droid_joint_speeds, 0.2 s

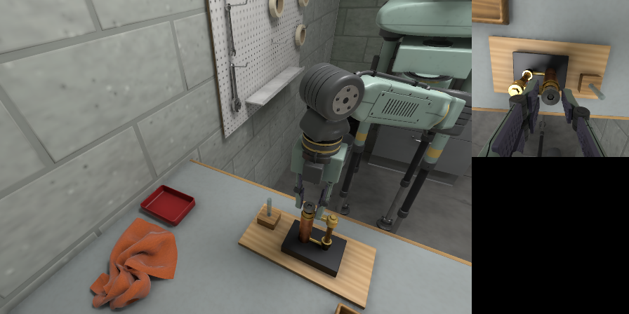R joints -10 110 82 46 -100 -109 -43, 847 -158 165, 0 0 -100, 8 -100 0, 31. Torso joints 617. Base. Camera 1203 -82 559, -64 -47 -61, -54 84 -7

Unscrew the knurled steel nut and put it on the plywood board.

[-0.01, -0.02, -0.06, 0.03, 0.05, -0.02, 2.20, 0.74, 0.003, 0.000, 0.000, 0.00]
